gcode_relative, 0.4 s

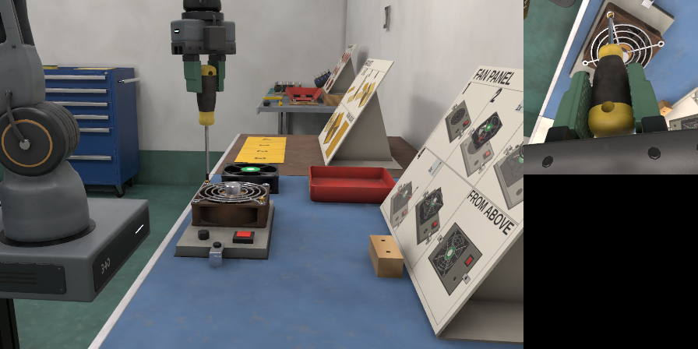R 336 55 231, 1 -1 -100, 76 65 0, 31. Base. Camera 503 -768 288, -8 97 -25, 100 9 1

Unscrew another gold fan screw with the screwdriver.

G91 G1 X-0.4 Y0.1 Z5.0 A-0.1 B-0.2 C10.1 S21.7
